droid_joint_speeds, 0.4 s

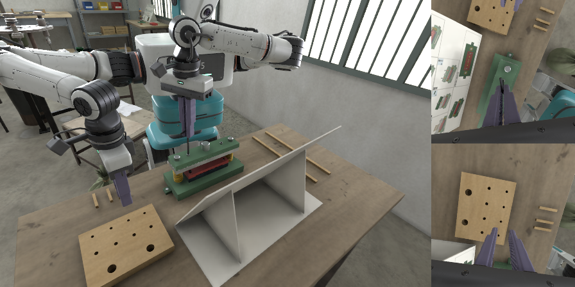R joints 127 61 -125 113 -75 82 126, 410 -309 108, 0 -1 -100, -99 -17 0, 25. L joints 106 -6 -78 88 105 -100 -138, 329 -107 201, 1 -1 -100, -82 -58 0, 4. Torso joints 309. Base. Camera 836 -284 539, -72 38 -58, 44 90 4

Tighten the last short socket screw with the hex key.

[0.00, 0.00, 0.00, 0.00, 0.00, 0.00, 0.00, 0.80, -0.07, -0.01, 0.07, 0.01, -0.08, -0.07, -0.77, 1.00, 0.000, 0.000, 0.000, 0.000]
